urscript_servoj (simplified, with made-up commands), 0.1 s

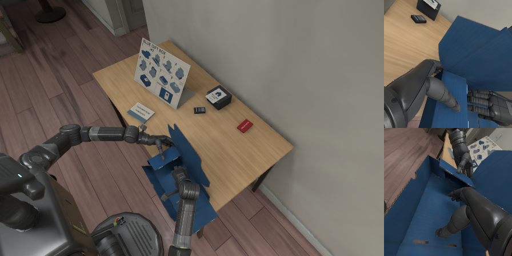R joints 46 25 -44 93 68 -71 -31, 481 -34 37, 0 10 -100, 27 96 9, 96, tips 16 -8 123, 21 106 124, 3 103 126, -13 107 122, -28 104 102. L joints 38 46 -49 100 60 -30 85, 541 107 79, 11 -92 -38, -93 -23 29, 96, tips 14 13 122, 22 -104 124, 4 -106 126, -12 -105 122, -28 -104 102. Torso joints 264. Base. Camera 310 -396 1091, 33 45 -83, 79 -61 -1
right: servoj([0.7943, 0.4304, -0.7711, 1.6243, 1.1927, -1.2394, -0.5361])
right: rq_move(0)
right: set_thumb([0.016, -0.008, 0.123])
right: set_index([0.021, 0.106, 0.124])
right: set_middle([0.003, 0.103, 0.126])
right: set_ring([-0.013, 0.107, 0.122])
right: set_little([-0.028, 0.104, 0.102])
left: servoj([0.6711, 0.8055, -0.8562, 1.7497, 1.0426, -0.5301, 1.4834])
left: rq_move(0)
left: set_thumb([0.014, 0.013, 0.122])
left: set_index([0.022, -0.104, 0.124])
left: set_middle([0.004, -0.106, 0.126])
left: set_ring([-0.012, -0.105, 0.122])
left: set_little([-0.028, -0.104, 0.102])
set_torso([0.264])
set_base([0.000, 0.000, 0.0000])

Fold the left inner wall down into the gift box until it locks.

right: servoj([0.7272, 0.4655, -0.7011, 1.7716, 1.1643, -1.1891, -0.3426])
right: set_thumb([0.016, -0.011, 0.124])
right: set_index([0.021, 0.107, 0.124])
right: set_middle([0.004, 0.105, 0.126])
left: servoj([0.6568, 0.8065, -0.8601, 1.7510, 1.0213, -0.5130, 1.4729])
left: rq_move(22)
left: set_thumb([0.004, 0.006, 0.122])
left: set_index([0.023, -0.099, 0.126])
left: set_ring([-0.013, -0.099, 0.123])
set_base([0.000, 0.000, -0.0001])
